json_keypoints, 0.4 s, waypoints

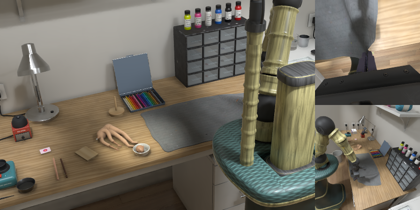R 352 -191 123, 0 0 -100, 0 -100 0, 5. Camera -996 782 1050, 82 -29 -50, -36 -93 -6
{"arm": {"points": [351.6, -190.9, 242.6, 351.9, -178.5, 122.6, 351.9, -203.2, 122.6]}}

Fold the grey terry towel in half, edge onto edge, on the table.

{"arm": {"points": [351.1, -113.7, 307.7, 351.1, -100.1, 187.7, 351.4, -126.6, 187.7]}}
